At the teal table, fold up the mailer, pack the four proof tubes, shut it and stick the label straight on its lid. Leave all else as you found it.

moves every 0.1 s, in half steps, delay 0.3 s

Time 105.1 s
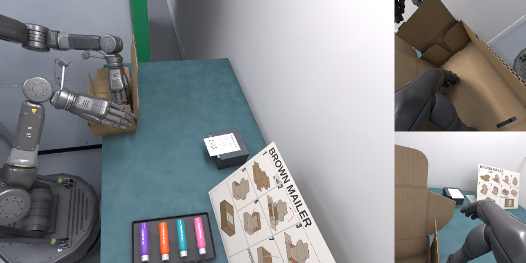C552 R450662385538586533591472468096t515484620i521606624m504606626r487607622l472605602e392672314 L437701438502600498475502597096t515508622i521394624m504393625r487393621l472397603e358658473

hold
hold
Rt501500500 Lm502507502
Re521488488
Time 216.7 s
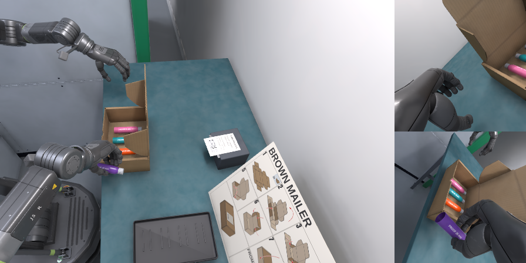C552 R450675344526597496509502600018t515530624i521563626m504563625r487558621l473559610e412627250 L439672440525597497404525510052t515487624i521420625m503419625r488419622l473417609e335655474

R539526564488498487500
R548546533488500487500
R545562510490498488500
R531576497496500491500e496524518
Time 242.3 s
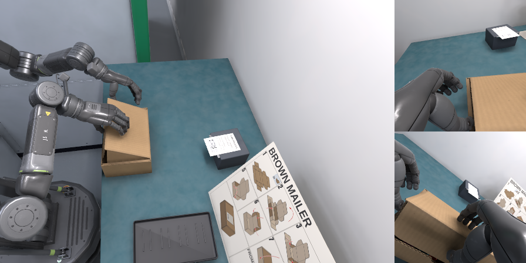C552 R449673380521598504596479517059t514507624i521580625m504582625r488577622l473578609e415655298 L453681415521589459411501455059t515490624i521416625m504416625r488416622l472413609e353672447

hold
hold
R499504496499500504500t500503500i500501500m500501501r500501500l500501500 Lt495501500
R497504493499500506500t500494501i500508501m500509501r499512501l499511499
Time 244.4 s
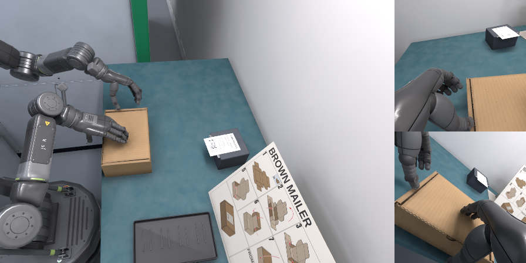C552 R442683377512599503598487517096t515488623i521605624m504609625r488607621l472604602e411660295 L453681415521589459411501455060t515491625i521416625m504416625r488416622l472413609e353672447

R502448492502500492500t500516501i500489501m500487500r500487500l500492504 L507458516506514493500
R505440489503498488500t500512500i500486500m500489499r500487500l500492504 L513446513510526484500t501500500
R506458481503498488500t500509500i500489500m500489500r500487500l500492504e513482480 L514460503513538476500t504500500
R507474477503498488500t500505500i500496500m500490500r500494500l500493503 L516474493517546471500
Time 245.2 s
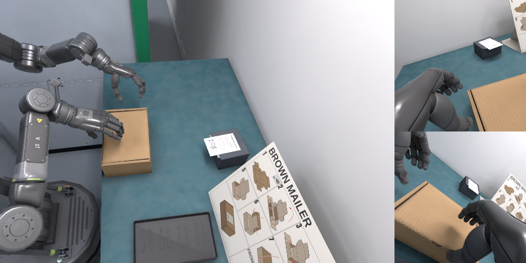C552 R444673374521598505596479518065t515508625i521589625m504588625r488588621l472592608e414657292 L457672417524589462404517480060t514491624i521416625m504416625r488416622l472413609e354667455

R507478477503496488500t500507500i500495500m500496500 L518480494517548469500
R507478477503496488500t500496500i500499500m500498500 L518478492517548469500
R508478475503496488500 L518480494517548471500
R508480475503496488500 L518480494517548471500
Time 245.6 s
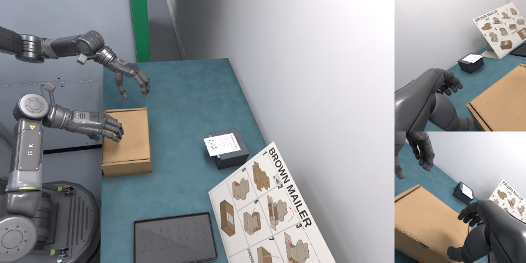C552 R446669370529596507593470520057t515513625i521585625m504586625r488585621l473587609e414655286 L461669416529589464408536515060t515491624i521416625m504416625r488416622l472413609e356661461

R507480477503496488500i500501500 L518480494516546473500
R504486482502498492500 L512484492513534480500
hold
L498496498501504496500
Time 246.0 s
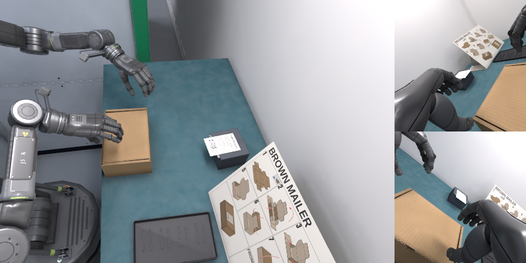C552 R448665365536593510590463522059t515510625i521583625m504584625r488585621l473587609e413653279 L465665415535586464428550548060t515491624i521416625m504416625r488416622l472413609e360655465

hold
hold
R498498500 L498500500
hold
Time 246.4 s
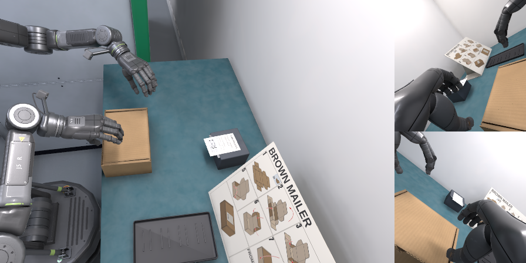C552 R449664363539591511588459523060t515509625i521584625m504584625r488585621l473587609e413653276 L467663414537585463441553561060t515491624i521416625m504416625r488416622l472413609e364654464

R496496499
hold
hold
hold
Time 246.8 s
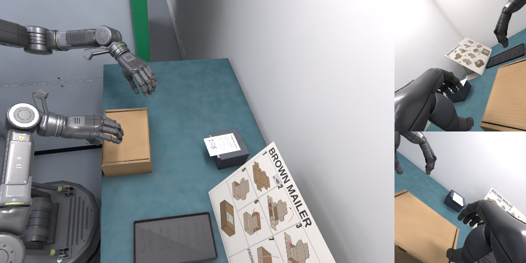C552 R449664363539591511589459523060t515509625i521584625m504584625r488585621l473587609e413653276 L467663414537585462441553561060t515491624i521416625m504416625r488416622l472413609e364654464

R542512503502498492500t500504500i500496500m500495500r500495500l500496500e503492488
R587526507505498487500t500509500i500490500m500490500r500490500l500490500e503490484
R611536508505500485500t500511500i500488500m500488500r500488500l500489500e502492490
R613536508505498485500t500511500i500488500m500488500r500488500l500489500e504496501
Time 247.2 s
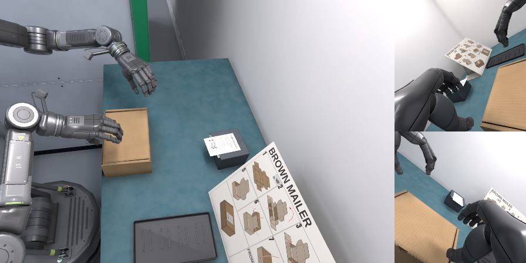C552 R448663363539591511589459523060t515509625i521584625m504584625r488585621l473587609e413653277 L467663414537585462441553561060t515491624i521416625m504416625r488416622l472413609e364654464

R610534510506498483500t500510500i500495500m500495500r500490500l500490500e504498509
R610534510504498482500t500508500i500494500m500495500r500495500l500496500e506502518
R610534510506498483500t500504500i500496500m500496500r500497500l500497500e508502528
R610534510506498483500t500503499i500497499m500498499e510504537
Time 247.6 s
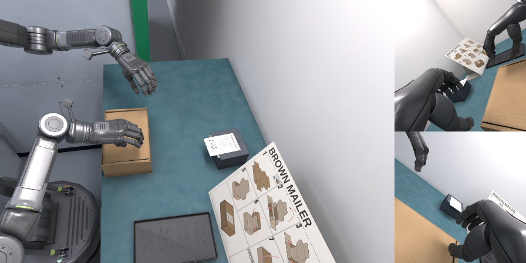C552 R468669366547587514584451522037t515520625i521572626m504572625r488572621l473575609e413651275 L467663414537585462441553561060t515491624i521416625m504416625r488416622l472413609e364654464

R613534508506498481500t501511497i500494498m500496499e511506545
R610534510506498481500t500501500i500499500m500499500e512506558
R612534510506498483500e513506572
R604532511505500485500i500502501e511502582
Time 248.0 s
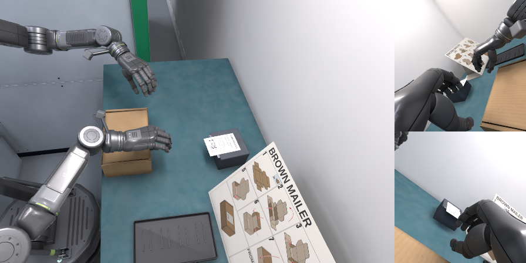C552 R491677368556581517578441522024t515527625i521566625m504566625r488566621l473569609e415651280 L467663414537585462441553561060t515491624i521416625m504416625r488416622l472413609e364654464

R564520506502500490500
R522506501
hold
R497498495500500498500
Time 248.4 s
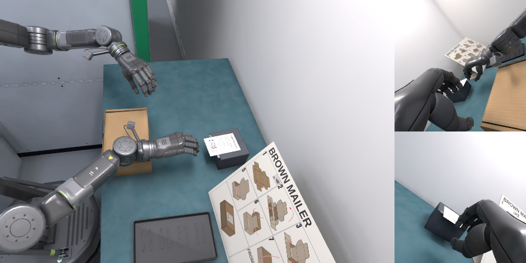C552 R514684371565573520571432520021t515529624i521565625m504565625r488566621l473568609e418652294 L467663414537585463441553561060t515491624i521416625m504416625r488416622l472413609e364655464

hold
hold
hold
R517498506
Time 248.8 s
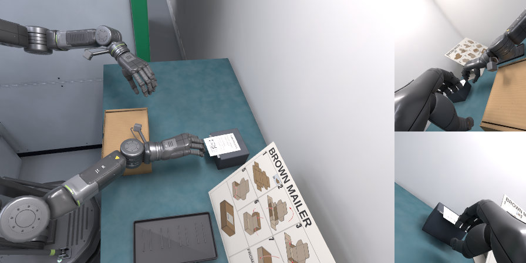C552 R517685371566572520569431520021t515528625i521565625m504565625r488566621l473568609e418652297 L467663414537585462441553561060t515491624i521416625m504416625r488416622l472413609e364654464

R537500510
R545500512
R543500509
R535498508
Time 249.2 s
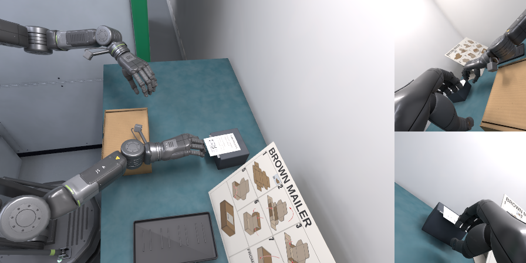C552 R519685371567572520569430520022t515528625i521565625m504565625r488566621l473568609e418652298 L467663414537585462441553561060t515491624i521416625m504416625r488416622l472413609e364654464

R525498506
R514498503
hold
hold
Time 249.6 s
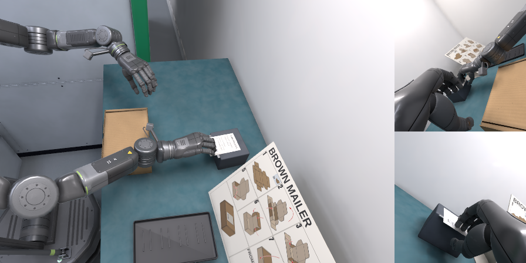C552 R528686374566572521569431520022t515528625i521565625m504565625r488566621l473568609e421648309 L467663414537585462441553561060t515491624i521416625m504416625r488416622l472413609e364654464

hold
hold
R497498497
R495498495
hold
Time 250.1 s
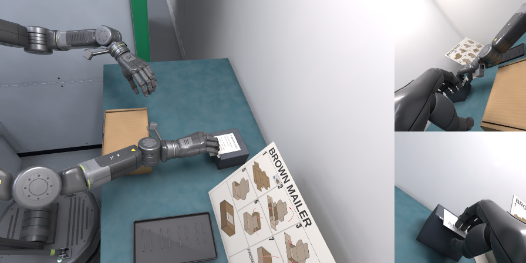C552 R530686374567572520569430520022t515528625i521565625m504566625r488566621l473568609e421647313 L467663414537585462441553561060t515491624i521416625m504416625r488416622l472413609e364654464

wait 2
Rt500506500i500495500r500495500l500495500
hold
Rt500506500i500499500r500495500l500494500
Rt500505500r500495500l500494500
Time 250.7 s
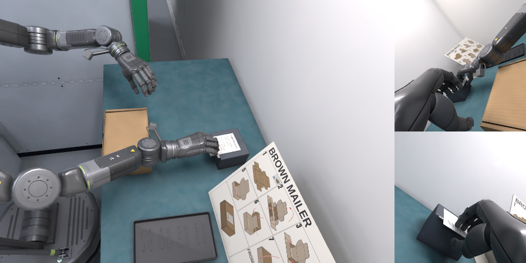C552 R529686374567572520569430520022t515528625i521565625m504566625r488566621l473568609e421647312 L467663414537585462441553561060t515491624i521416625m504416625r488416622l472413609e364654464

Rt500505500r500495500l500494500
Rt500505500r499500500l500494500
Rt500505500r500501499l500494500
Rt500505500
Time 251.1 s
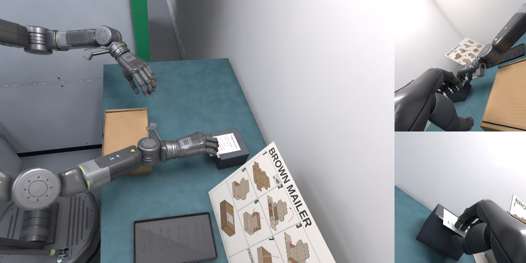C552 R529686374567572520569430520014t515535625i521564626m504566625r488561622l473561610e421647312 L467663414537585462441553561060t515491624i521416625m504416625r488416622l472413609e364654464

Rt500507497i500495499m500498499r501498499l500505500
Rr500499500
Rt500507497i500493498m500495499l500504500
Ri500493498
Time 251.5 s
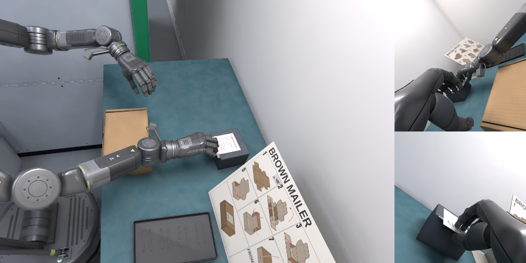C552 R529686374567572520569430520010t515540625i521564626m504566625r487561621l472554610e421647312 L467663414537585462441553561060t515491624i521416625m504416625r488416622l472413609e364654464

R498500498t500506498i500492498r500498500
Rt501507498m500496499
Rt501508497i499492498m500495499r500498499
Rt501509497r500497499
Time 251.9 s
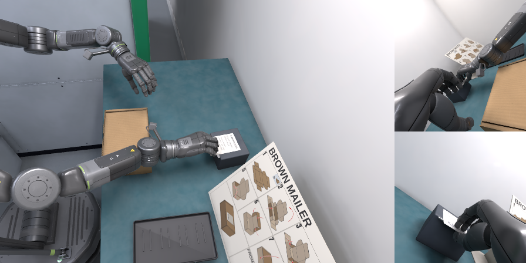C552 R529685374567571520569430520006t515543623i521562625m504564625r487561621l472559610e421647312 L467663414537585462441553561060t515491624i521416625m504416625r488416622l472413609e364654464

Rt501510496i499491497m500495498
Rt501510496
Rt501511496i500490497m501494498r501497499
Ri500489497
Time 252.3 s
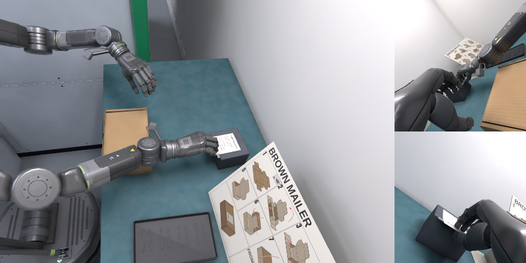C552 R529685374567571520568430520004t515544623i521562625m504564625r487560621l472559610e421647312 L467663414537585462441553561060t515491624i521416625m504416625r488416622l472413609e364654464

Rt501511495i500488496r501496499
R497502497t501511495m500494497
R495490497t501512495i499487495m500493497
R491472496t501512495i499487495r500496498
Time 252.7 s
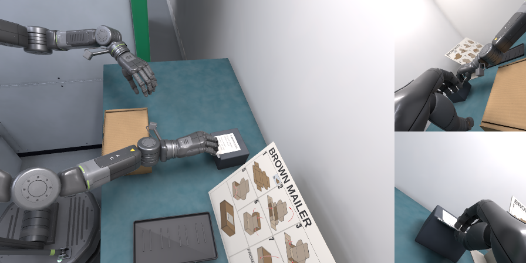C552 R529685374567571520568430520001t516546622i521561625m504563625r488560621l472559610e421647312 L467663414537585462441553561060t515491624i521416625m504416625r488416622l472413609e364654464

R489444495t501513494i499486495r500495498
R487418495t502514493r500499500e519476453
R491406494t502515493e524464458
R493408496t502515493i499488495m500495498r500500501e522462464
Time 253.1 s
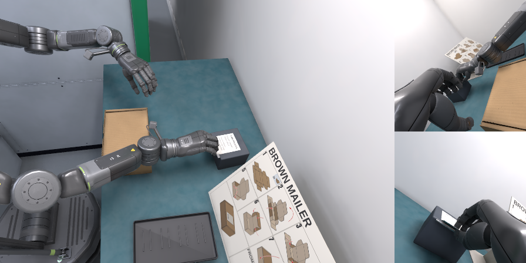C552 R530683374567572520569430520000t516547622i521560625m504561624r488558621l472559610e421647310 L468663414537585462441553560060t515491624i521416625m504416625r488416622l472413609e364654464

R484422499500500498500t502516493r500499500e515472469
R471436500501502496500t502517492i499487495m500494498
R447458499504502493500t503518491i498486494r500498499
R426478500504504491500t503519490i498485494m500493497l500499500
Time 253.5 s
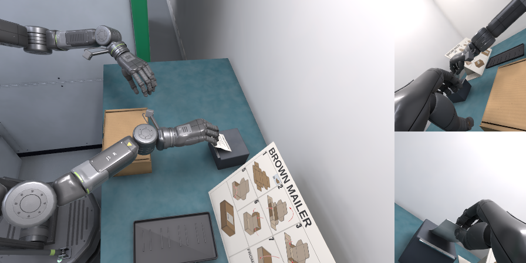C552 R528666373567572520569430520000t516548622i522558624m504560624r488556621l472559610e425641300 L467663414538585462441553561060t515491624i521416625m504416625r488416622l472413609e364654464

R412492501503504488500
R409496503503504486500t504521489i500483493m501493497e473538472
R407500502503504486500e473536474
R409500505503504486500e471536481
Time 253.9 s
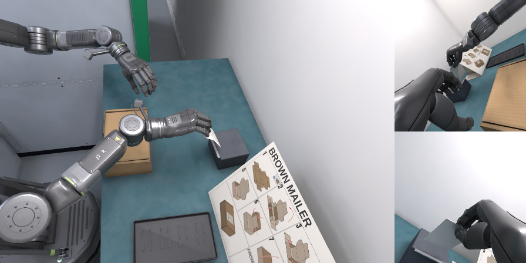C552 R520657373569569520567428519000t515549622i521558624m504560624r488555620l472559610e424643293 L467663414537585462441553561060t515491624i521416625m504416625r488416622l472413609e364654464

R409500503503504486500e470538487
R407500502503504486500i498482492m500492496e470538489
R407500502503504486500e469536493
R407500504503504484500e468534497
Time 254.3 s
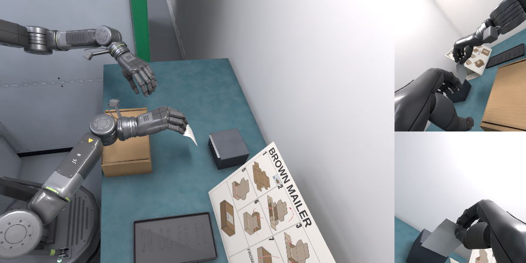C552 R500656374576561519560421515000t516549622i521558625m505560624r488554620l473558610e418650287 L467663414537585462441553561060t515491624i521416625m504416625r488416622l472413609e364655464

R409500505503504484500e469534501
R411500505503504486500e468534505
R413500503505504487500e468532507
R418500502505504489500e470528508
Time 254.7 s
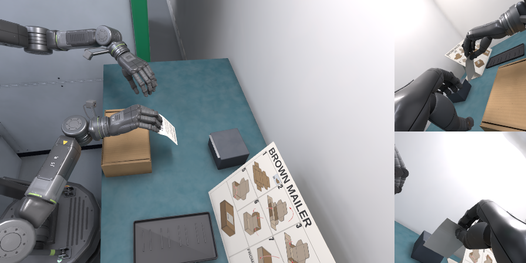C552 R482656374583553518552415512000t514549622i517558624m504559623r488554620l473558610e412657285 L467663414537585462441553561060t515491624i521416625m504416625r488416622l472413609e364654464

R430500503502504490500e476524509
R447498501502504492500e482518508
R459498501502502492500
R465500501501502494500
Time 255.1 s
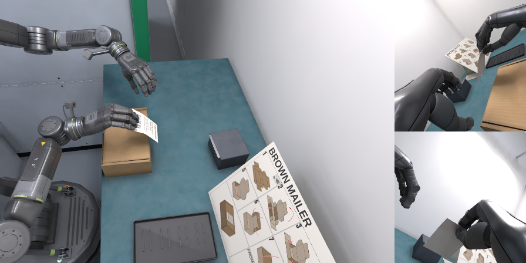C552 R465656375587546517545411508000t514549622i517558624m504559623r488554620l473558610e405663286 L467663414537585462441553561060t515491624i521416625m504416625r488416622l472413609e364654464

R465500501501502494500
R467498499i503481491m500493497
R478498499
R490498498500500498500
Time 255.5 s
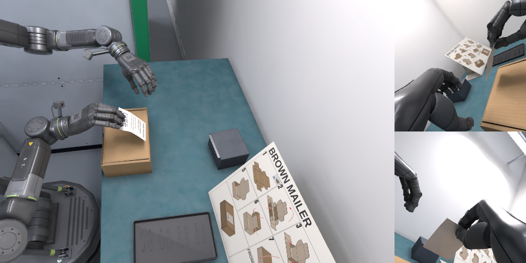C552 R456656376590541516540409506000t514549622i517558624m504559623r488554620l473558610e402667287 L467663414537585462441553561060t515491624i521416625m504416625r488416622l472413609e364655464

Rt501521489i495484493
Rt499518491i494487494
Rt498510496i495489496m501495498r500501501
Rt500509496i498488495
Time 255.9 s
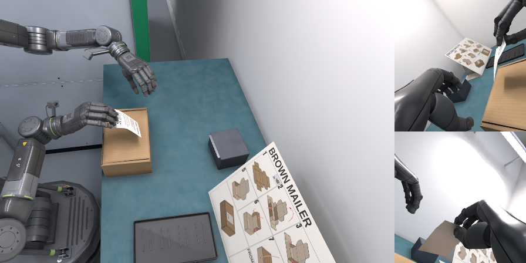C552 R452656376591539515539408506000t518549622i526556624m504559624r488554620l473558610e400668288 L467663414537585462441553561060t515491624i521416625m504416625r488416622l472413609e364655464

R498500498t502509496i498487495
R496518499t503511496m501495498r500499500l500499500
R496538499
R492548498
